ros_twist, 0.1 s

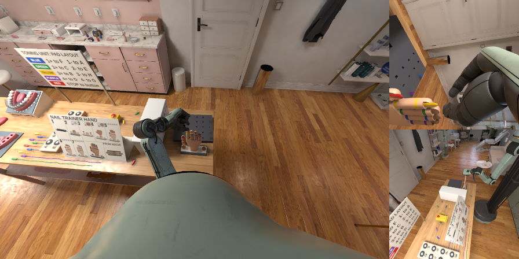R 550 -12 1120, -1 -67 -75, 97 -18 15, 5, tips 20 39 149, 21 73 150, 8 53 88, -13 49 79. Base. Head -6 55. Camera 102 -7 1722, 57 -6 -82, -10 -99 0

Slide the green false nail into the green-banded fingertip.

twist: {linear: {x: 0.052, y: -0.070, z: 0.021}, angular: {x: 0.17, y: -0.01, z: 0.64}}
gripper: {position: 0.006}
thumb: {thumb_x: 0.000, thumb_y: 0.000, thumb_z: 0.000}
index: {index_x: 0.000, index_y: 0.000, index_z: 0.000}
middle: {middle_x: 0.000, middle_y: 0.000, middle_z: 0.000}
ring: {ring_x: 0.000, ring_y: 0.000, ring_z: 0.000}
cmd_vel: {linear: {x: 0.000, y: 0.000}, angular: {z: 0.00}}
head: {pan: 0.00, tilt: 0.00}
